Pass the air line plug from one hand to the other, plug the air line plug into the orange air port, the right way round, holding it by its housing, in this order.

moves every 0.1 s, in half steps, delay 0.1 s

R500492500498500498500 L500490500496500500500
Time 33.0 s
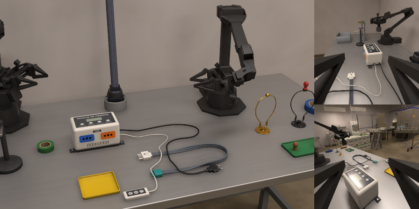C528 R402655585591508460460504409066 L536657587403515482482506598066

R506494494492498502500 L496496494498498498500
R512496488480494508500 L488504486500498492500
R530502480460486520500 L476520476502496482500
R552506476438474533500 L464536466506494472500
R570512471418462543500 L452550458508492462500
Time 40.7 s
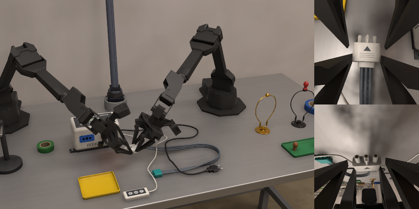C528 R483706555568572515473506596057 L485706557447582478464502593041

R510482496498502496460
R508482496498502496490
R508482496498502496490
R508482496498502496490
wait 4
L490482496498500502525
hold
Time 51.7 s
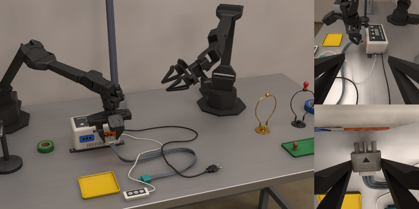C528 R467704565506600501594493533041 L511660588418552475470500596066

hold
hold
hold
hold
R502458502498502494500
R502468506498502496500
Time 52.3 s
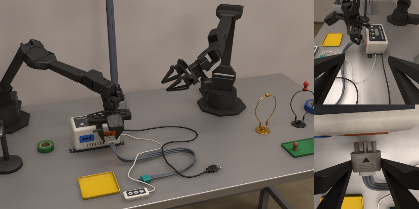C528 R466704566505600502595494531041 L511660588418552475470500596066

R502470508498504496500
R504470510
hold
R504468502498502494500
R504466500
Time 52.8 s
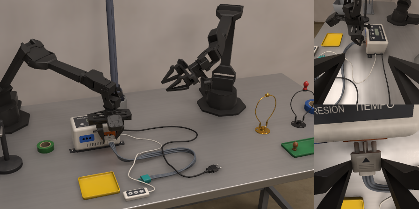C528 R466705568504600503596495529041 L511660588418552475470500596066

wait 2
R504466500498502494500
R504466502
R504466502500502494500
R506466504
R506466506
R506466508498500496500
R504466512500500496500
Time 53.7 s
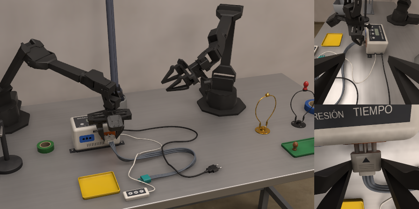C528 R466705569504600504596495529041 L511660588418552475470500596066

R504468514500498496500
R504468514
R504468514500498496500
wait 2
R508458518498498492500
R510452526496498490500
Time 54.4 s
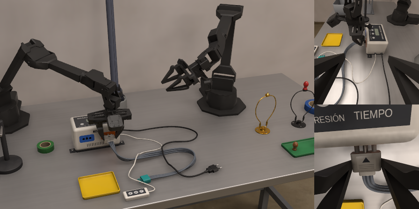C528 R466705569503600504596496529041 L511660588418552475470500596066

R510452538498496490500
R510456552500494490500
R509458564504492492500
R509460572506492494500
R509462578506490496500
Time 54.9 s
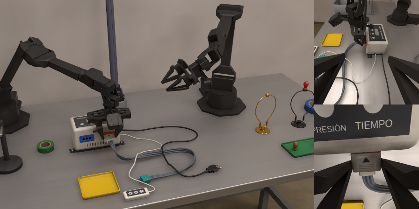C528 R465705571504600503596495529041 L511660588418552475470500596066

R511464580508488496500
R513464574
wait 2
R510468546506492496500
R508470520504494496500
R508466498502498494500
R508464480498500492500
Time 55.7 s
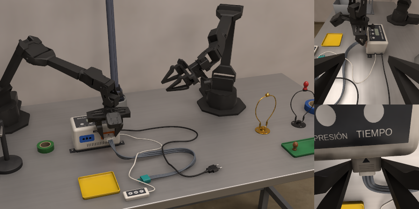C528 R465705572504600503596495529041 L511660588418552475470500596066

R510462476
hold
hold
R510462478
R510464484
R510464488494502490520
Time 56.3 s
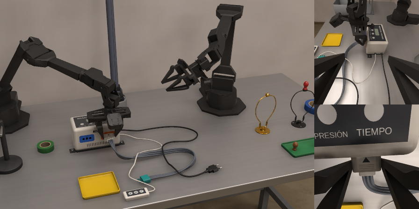C528 R465705572503600505595495530041 L511660588418552475470500596066

R510464490
hold
R508464494496500492500
R506460494496500492505
R506444492
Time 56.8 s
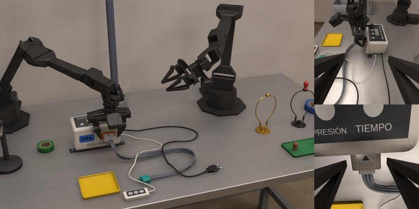C528 R465705571504600504595495530065 L511660588418552475470500596066

R504422488494500490500
R502404484
R498390482492500486500
R492378484492500482500
R486370488490500474500
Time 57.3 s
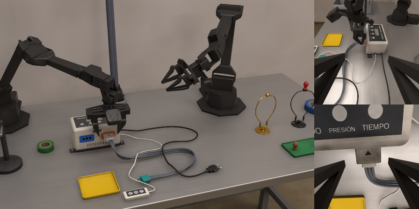C528 R464700570503600504595496530066 L511660588418552475470500596066

R472364490488500466500
R456364492484500460500
R452374492484500460500
R454388494484500464500
R468414498
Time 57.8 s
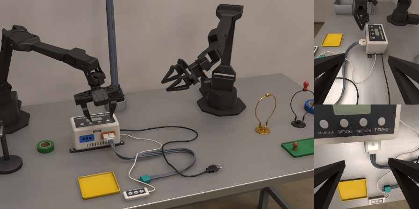C528 R458682569520598497593482531066 L511660588418552475470500596066

R480434498492500482500
hold
hold
R496460500494500490500
hold
hold
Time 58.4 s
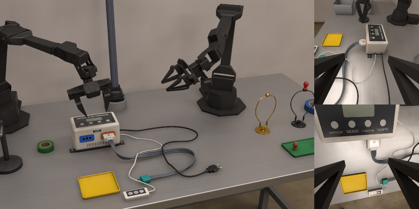C528 R455678568525597495592477531066 L511660588418552475470500596066

hold
hold
hold
hold
hold
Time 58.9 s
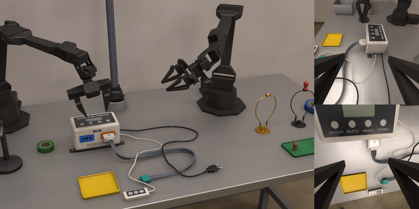C528 R455678568526596495592477531066 L511660588418552475470500596066

hold
hold
hold
hold
hold
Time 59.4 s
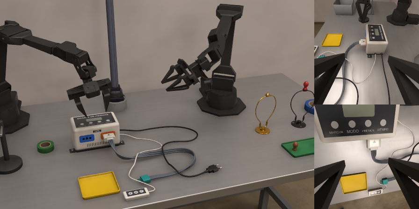C528 R455678568526596495592477531066 L511660588418552475470500596066

done
